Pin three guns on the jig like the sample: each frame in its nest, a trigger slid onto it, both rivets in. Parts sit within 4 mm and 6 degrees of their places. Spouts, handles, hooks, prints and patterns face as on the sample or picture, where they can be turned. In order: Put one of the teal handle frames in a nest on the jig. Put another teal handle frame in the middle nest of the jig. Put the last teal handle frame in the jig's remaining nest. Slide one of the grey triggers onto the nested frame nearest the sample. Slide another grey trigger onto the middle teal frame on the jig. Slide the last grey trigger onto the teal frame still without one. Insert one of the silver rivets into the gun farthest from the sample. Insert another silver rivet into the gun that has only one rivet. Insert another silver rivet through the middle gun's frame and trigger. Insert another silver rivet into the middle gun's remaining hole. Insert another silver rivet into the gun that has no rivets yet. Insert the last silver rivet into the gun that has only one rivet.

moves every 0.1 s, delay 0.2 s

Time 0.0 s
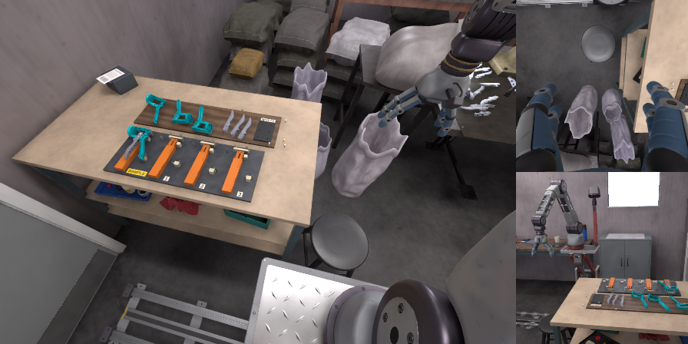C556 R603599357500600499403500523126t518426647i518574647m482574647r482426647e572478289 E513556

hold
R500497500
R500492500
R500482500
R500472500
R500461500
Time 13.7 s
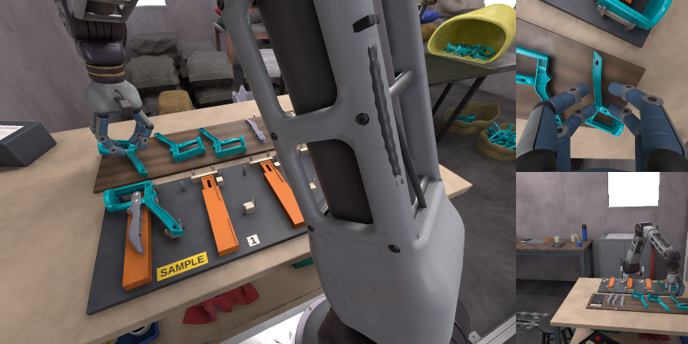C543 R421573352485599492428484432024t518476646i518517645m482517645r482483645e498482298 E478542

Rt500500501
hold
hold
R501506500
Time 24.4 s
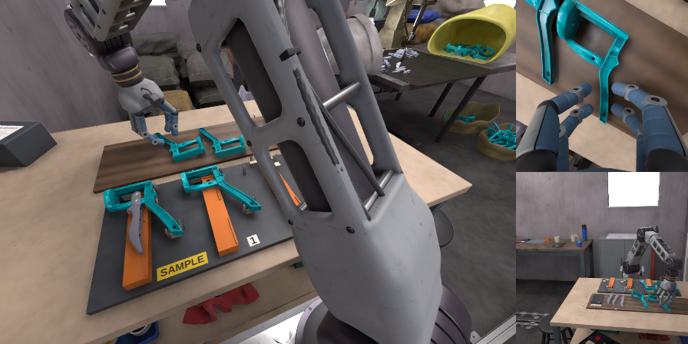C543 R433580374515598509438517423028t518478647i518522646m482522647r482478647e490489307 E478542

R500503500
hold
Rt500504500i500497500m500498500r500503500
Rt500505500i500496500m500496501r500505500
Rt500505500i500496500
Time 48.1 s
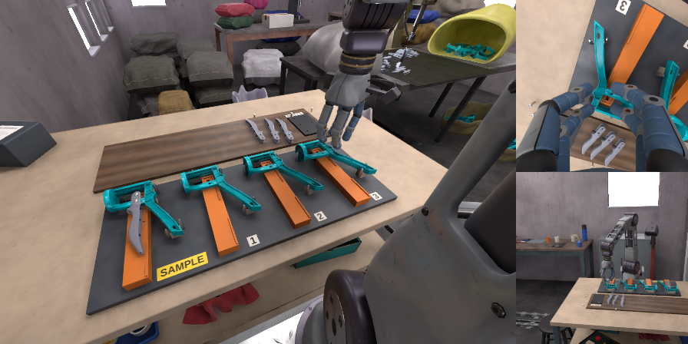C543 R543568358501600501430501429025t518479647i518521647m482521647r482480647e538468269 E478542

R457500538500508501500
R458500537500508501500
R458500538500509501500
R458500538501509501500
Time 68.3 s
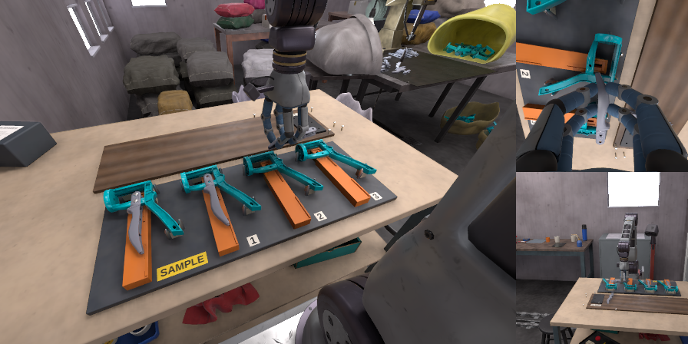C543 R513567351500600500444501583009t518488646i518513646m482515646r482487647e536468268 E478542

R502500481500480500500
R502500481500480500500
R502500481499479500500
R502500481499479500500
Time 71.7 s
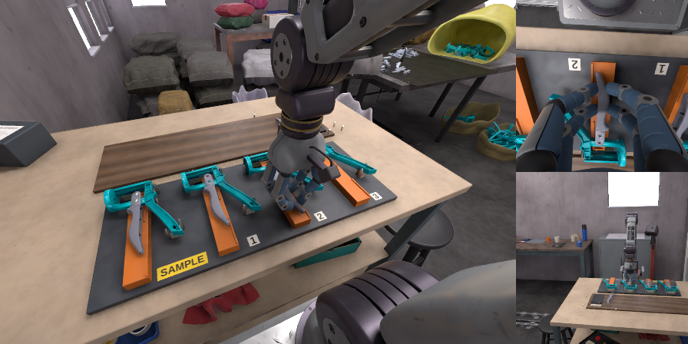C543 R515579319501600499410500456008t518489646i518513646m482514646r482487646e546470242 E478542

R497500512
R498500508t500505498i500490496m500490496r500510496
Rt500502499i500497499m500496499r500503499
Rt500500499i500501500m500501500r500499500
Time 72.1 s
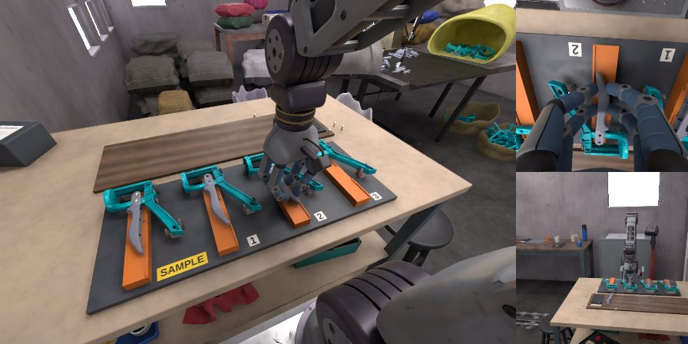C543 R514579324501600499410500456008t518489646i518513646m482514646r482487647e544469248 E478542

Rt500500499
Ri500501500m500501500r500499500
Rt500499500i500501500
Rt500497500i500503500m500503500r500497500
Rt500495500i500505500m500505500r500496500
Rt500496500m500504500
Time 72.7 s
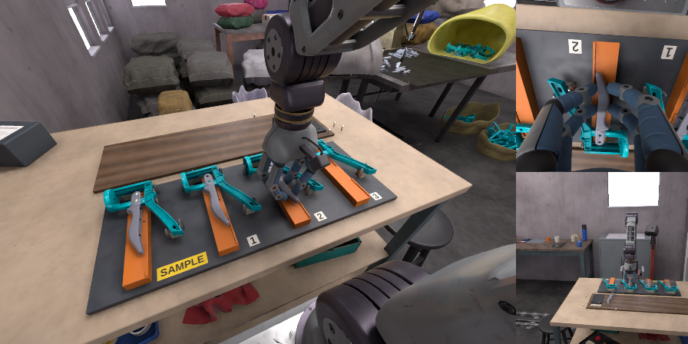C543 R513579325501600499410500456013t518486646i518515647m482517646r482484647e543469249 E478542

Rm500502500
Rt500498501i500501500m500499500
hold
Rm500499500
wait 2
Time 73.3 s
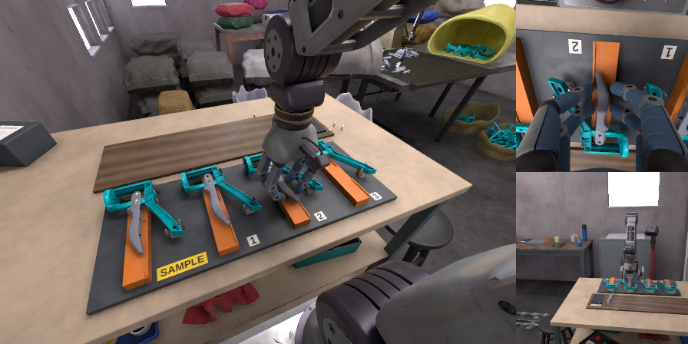C543 R513579325501600499410500456023t518481647i518519647m482519646r482481647e543469249 E478542

R500495501
R500489502
R500480507500501500500
R501476515t500499500i500501500m500502500r500498500
R502479530500502500500
R503487543500503500500
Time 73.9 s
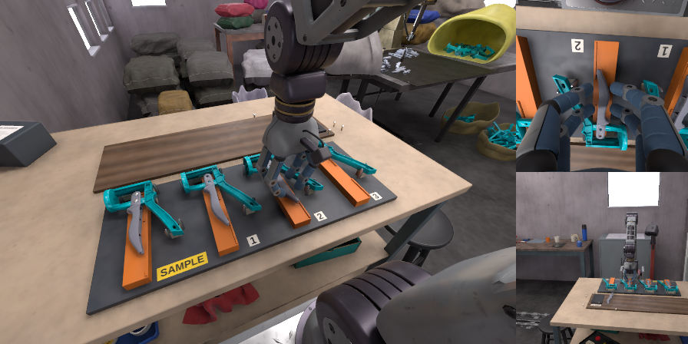C543 R513575326501600499410500456023t518480647i518519647m482519646r482481647e544469247 E478542

R503495552500503500500t500499500i500501500
R504498554500503500500
R504500555501503500500
R504500555501503500500
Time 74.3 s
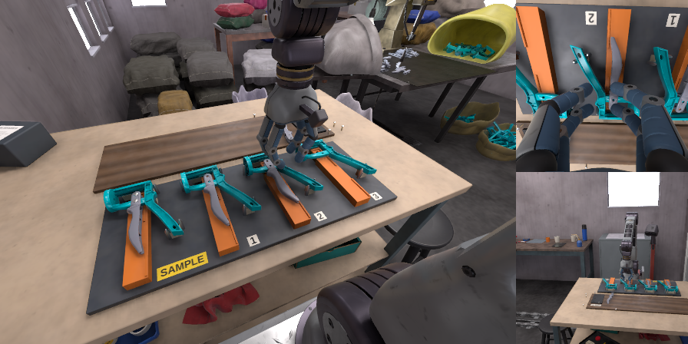C543 R514568341500600499409500459025t518479647i518520647m482521646r482479647e539468258 E478542

R503500555501503500500
R503500555501503500500
R503500555501503500500
R504500555501503500500
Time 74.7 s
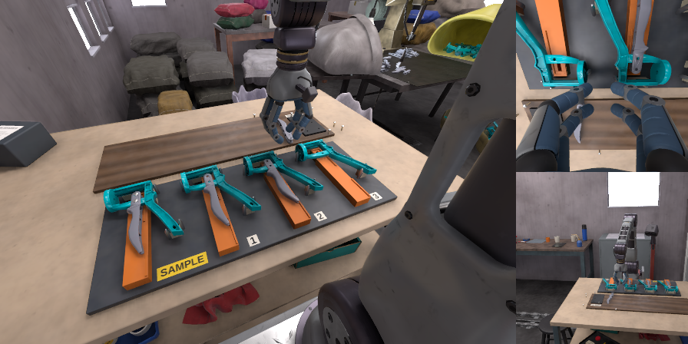C543 R516568363500600499407500463026t518479647i518521647m482521646r482479647e534469278 E478542

R503501554501503500500
R503502553501503500500
R503506546500503500500
R503510536
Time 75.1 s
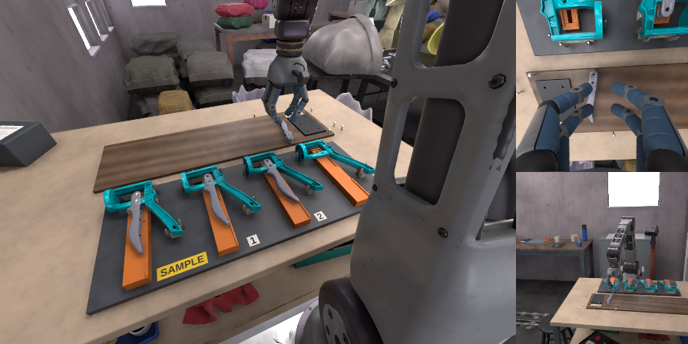C543 R517568385500600500406500467026t518479647i518521647m482521646r482479647e532474297 E478542

R501512521501501500500
R500512510
hold
R500503501
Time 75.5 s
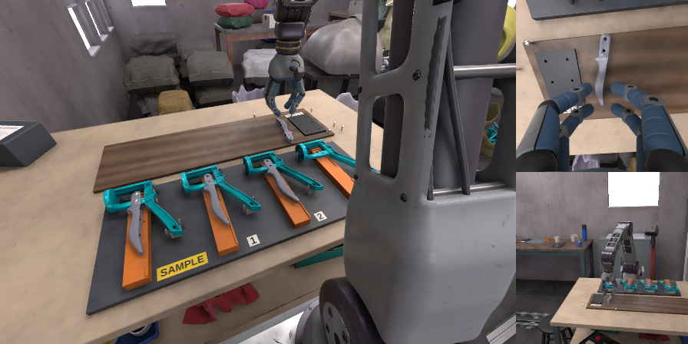C543 R518572400500600499405500469026t518479647i518521647m482521646r482479647e531480311 E478542

hold
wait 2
R501506500500501500500
R502512500500502500500
R502518500500503500500
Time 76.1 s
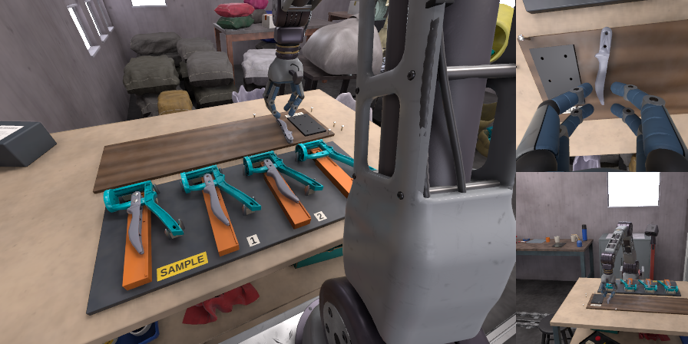C543 R518574401500600500405500469026t518479647i518521647m482521646r482479647e530480312 E478542

R501520500
R501519500
R501514501
R500508500
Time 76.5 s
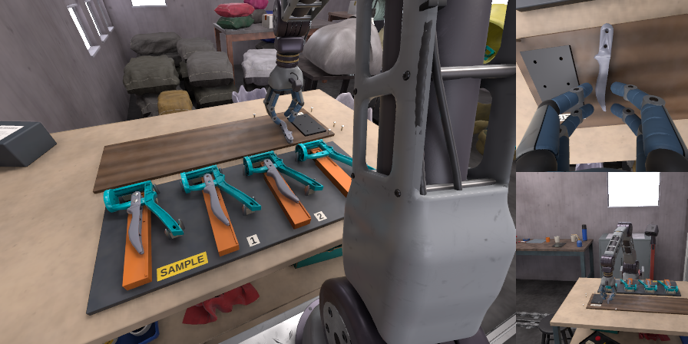C543 R518580401500600500404500472026t518479647i518521647m482521646r482479647e530481314 E478542

hold
hold
Rt500502500i500498500m500499500r500503500
Rt500506500i500494500m500495500r500506500
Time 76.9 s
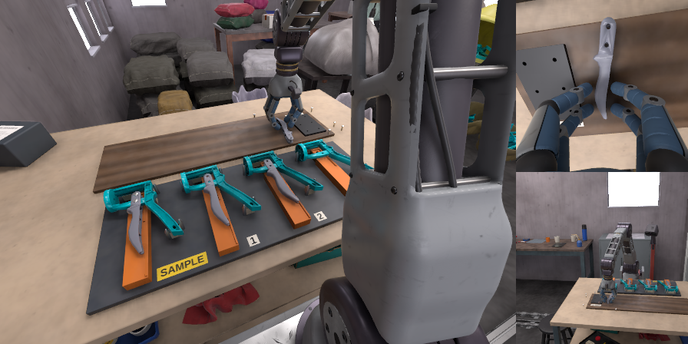C543 R518584401500600500404500472026t518479647i518521647m482521646r482479647e530482315 E478542

hold
Rt500506500i500494500r500506500
Rt500506500i500494500m500495500r500506500
Rt500501500i500499500r500506500
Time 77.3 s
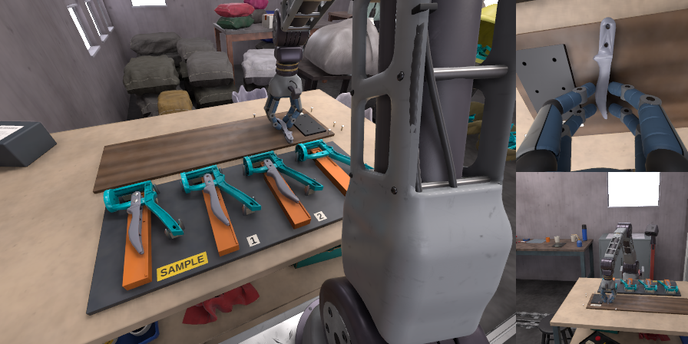C543 R518584401500600500404500472016t518484647i518516647m482517646r482484647e530482315 E478542

Rm500495500r500506499
Rm500499500r500506500
Rt500506498i500492497m500496498r500505498
Rt500510496i500487495m500491496r500509495
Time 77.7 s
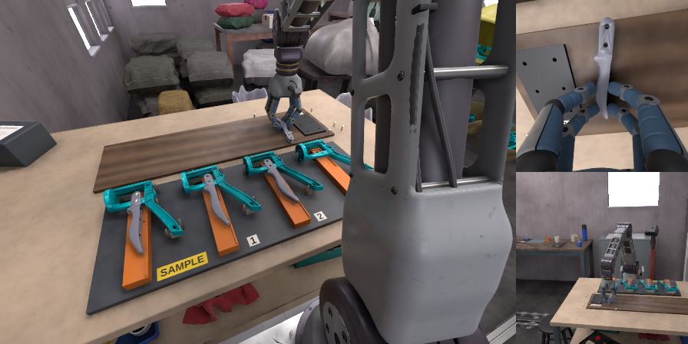C543 R518584401500600500404500472016t518485647i518516648m482515647r482488647e530482315 E478542

Rt500513495i500483493m500486494r500513493
Rt500511496
hold
Ri500484494
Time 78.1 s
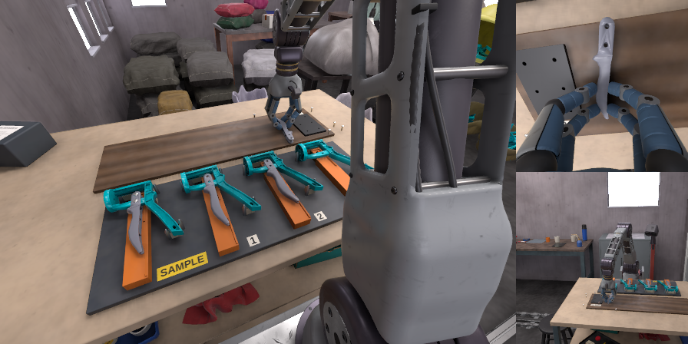C543 R518584401500600500404500472012t518487647i518515647m482514646r482490646e530482315 E478542

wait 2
R500494500
R500486500500501500500
R501472498500503500500
R502464496500506500500
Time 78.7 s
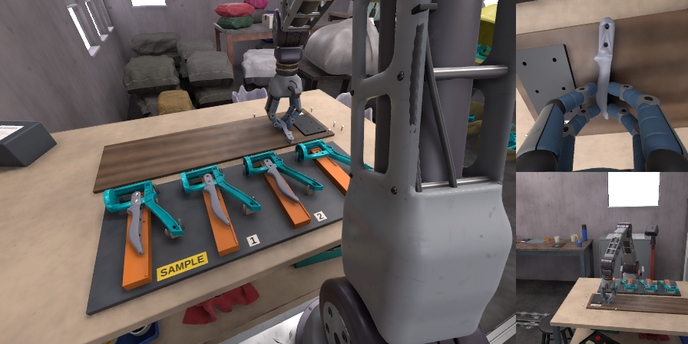C543 R518583401500600500404500472012t518487647i518515647m482514646r482490646e530482315 E478542

R505465490500511500500
R506475485499516500500
R508485482499520500500
R508493482500521500500
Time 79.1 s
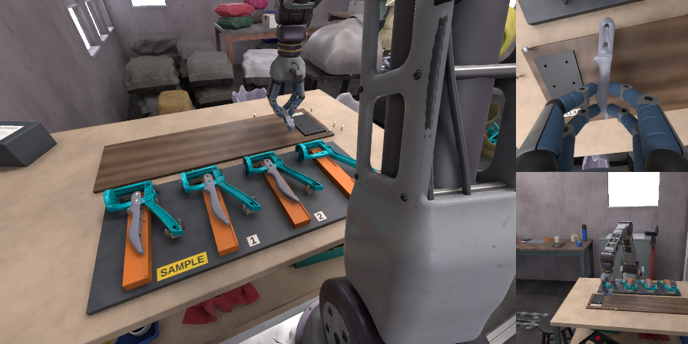C543 R519571399500600500402500480012t518487647i518515647m482514646r482490646e531479310 E478542

R508498482500521500500
R507499481500521500500
R507500481499521500500
R508500481500521500500
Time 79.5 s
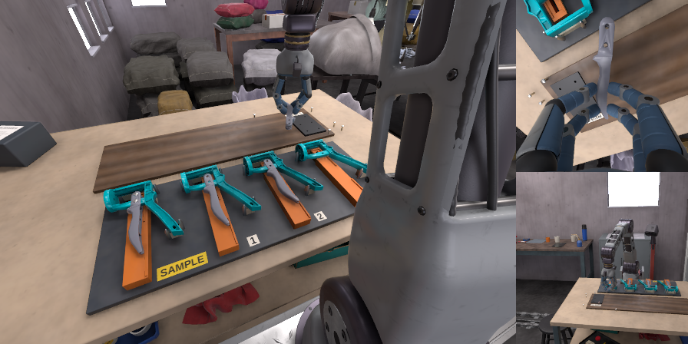C543 R522567392500600500400500508012t518487647i518515647m482514646r482490646e533476302 E478542

R508500482500521500500
R508500482500521500500
R508500482499521500500
R508500481500521500500
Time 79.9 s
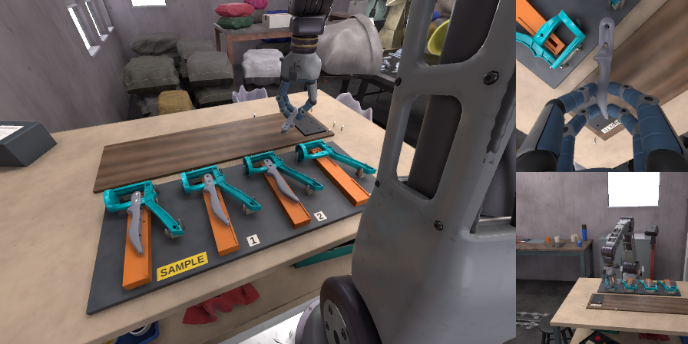C543 R525567385500600500407500537012t518487647i518515647m482514646r482490646e534473296 E478542

R508500481500521500500
R508500481500521500500
R508500482500521500500
R508500482500521500500
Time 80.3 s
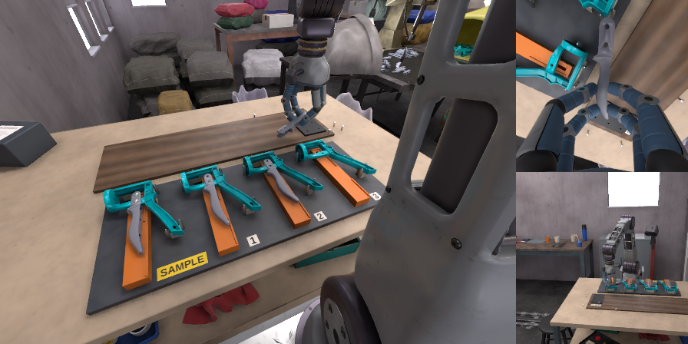C543 R529567377500600500422500562012t518487647i518515647m482514646r482490646e535471289 E478542

R507500482500521500500
R507500482499521500500
R508500481500521500500
R508500481500521500500
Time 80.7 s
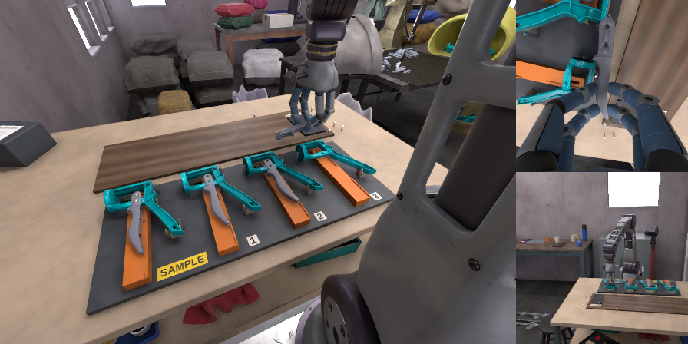C543 R532567370500600500443500582012t518487647i518515647m482514646r482490646e536470282 E478542

R508499481500520500500
R508500482499520500500
R508500482500521500500
R508500482500521500500
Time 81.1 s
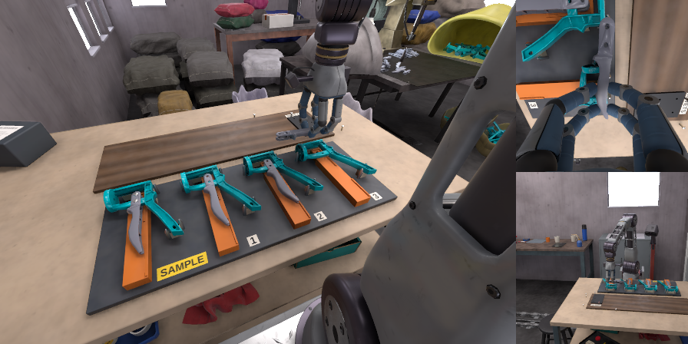C543 R535567362500600500469500595012t518487647i518515647m482514646r482490646e537469275 E478542

R508500481500521500500
R508500482500521500500
R507500482500521500500
R507500482500521500500
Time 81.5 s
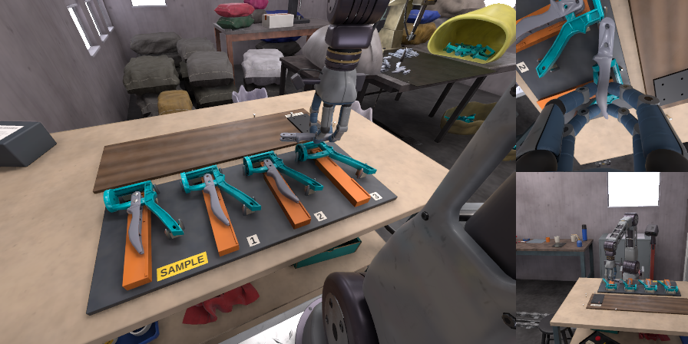C543 R538567355500600499498501600012t518487647i518515647m482514646r482490646e537468268 E478542

R508500481499521500500
R508500481499521500500
R508500482500521500500
R508500481500521499500
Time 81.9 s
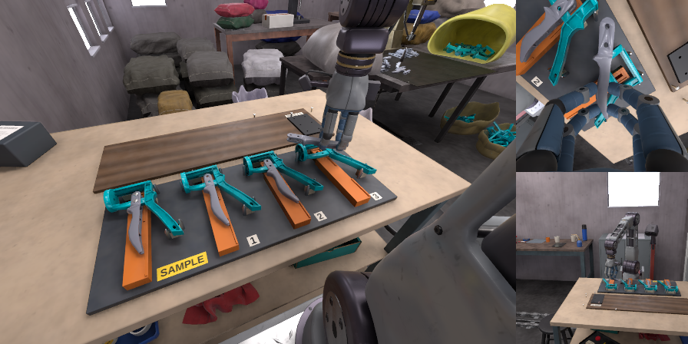C543 R541567348500600499527501596012t518487647i518515647m482514646r482490646e537468261 E478542

R508500482500521499500
R508500482500521500500
R508499482500521500500
R507500481500521500500
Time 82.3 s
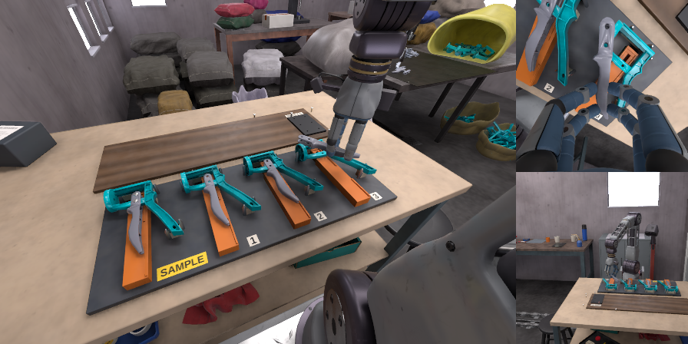C543 R545567340500600499554501584012t518487647i518515647m482514646r482490646e536469253 E478542

R507502481500521500500
R508504481500520500500m500486495r500511496
R508510483499520499500
R507516484499518499500
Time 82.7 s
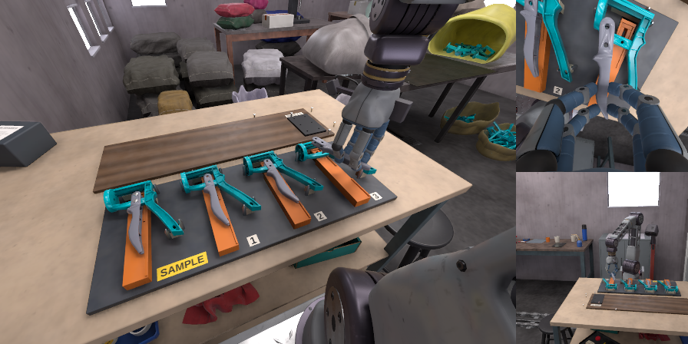C543 R547567333500600499576500565012t518487647i518515647m482514646r482490646e535470246 E478542

R504518490500512500500
R502515495500505500500r500513494
R500510499
R500504500500500500500
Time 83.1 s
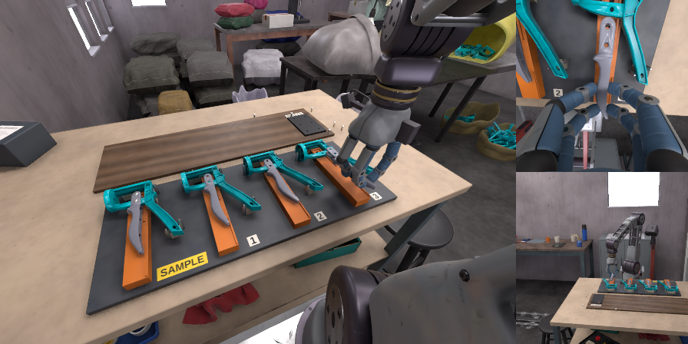C543 R550573327500600499589500545012t518487647i518515647m482513646r482489647e533470243 E478542

hold
hold
hold
R500504500
R500509501
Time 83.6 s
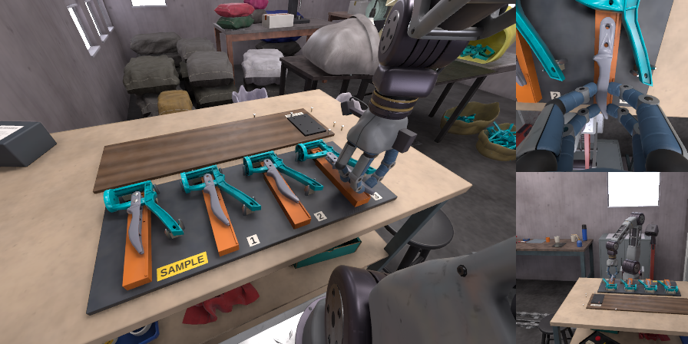C543 R550575327500600499590500544012t518487647i518515647m482513646r482490646e533470244 E478542

R499511504
R498510507
R497506510
R496502513
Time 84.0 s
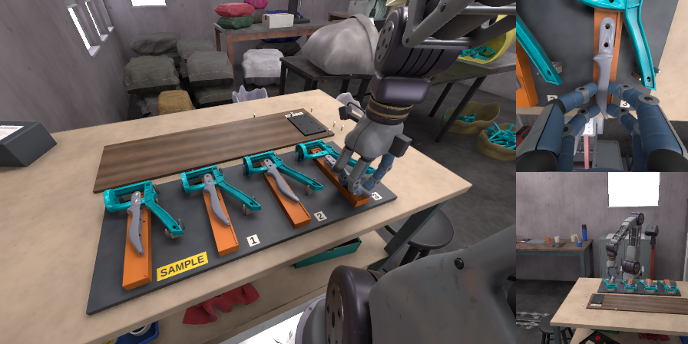C543 R550578328500600499590500544012t518487647i518515647m482513646r482490646e534470246 E478542

R495501516
R495501516501500500500
R495500515
R495500513
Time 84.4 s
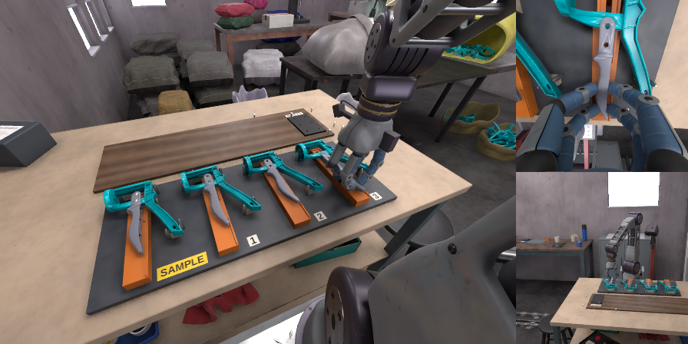C543 R548579333500600499590500544012t518487647i518515647m482513646r482490646e535469252 E478542

R496500511
R498500508t500508497i500488496m500490496r500509497
R499500504t500503499i500496499m500497499r500503499
Rt500499500i500501500m500501500r500499500
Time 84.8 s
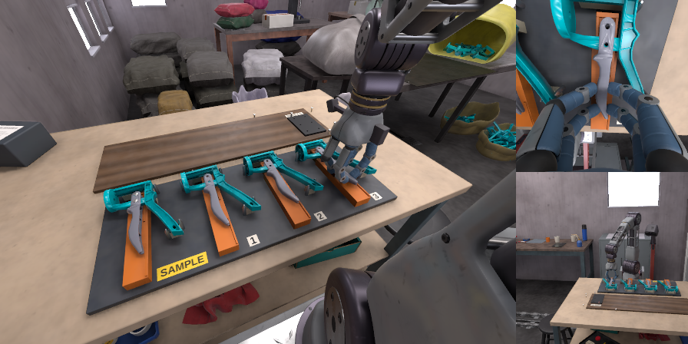C543 R547579338500600499590500544012t518487647i518515647m482513646r482490646e536468256 E478542

hold
Ri500501500m500501500
Rt500500499m500502500r500500499
Rt500497499i500503499m500504500r500498499
Rt500494499i500506499m500507500r500492499
Rt500495500i500505500m500508501r500491500
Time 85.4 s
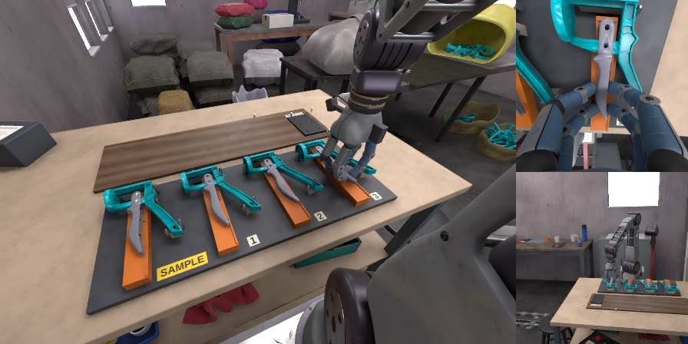C543 R547579338500600499590500544016t518485647i518516647m482514646r482487647e537468257 E478542

Rt500498500i500502500m500504500r500494500
Ri500499500m500500501r500498500
Rt500501500m500498500r500501500
hold
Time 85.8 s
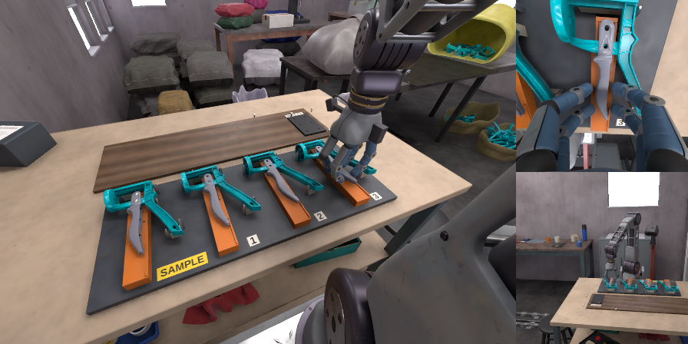C543 R547579338500600500590500544026t518479647i518521647m482521646r482480646e537468257 E478542

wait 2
R500495500
R500488501500499500500
R502479507500497500500
R504475515500494500500t500501500i500498500m500498500
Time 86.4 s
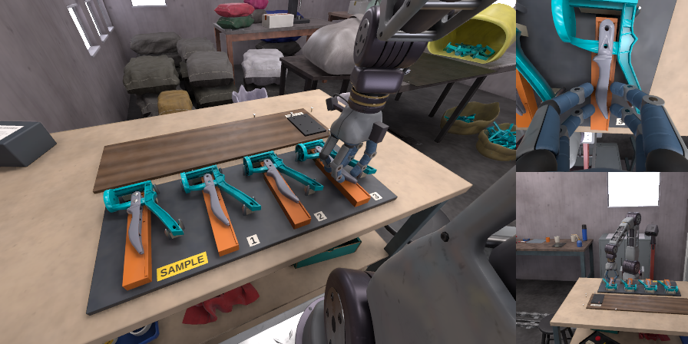C543 R547578338500600500590500544023t518480646i518520647m482520647r482481646e537468257 E478542

R507479529500490500500i500499500m500499500
R509487541500486500500i500498500m500499500r500501500
R512495550500483500500t500501500m500499500r500500501
R513498552500481500500t500503500i500497500m500497500r500503500
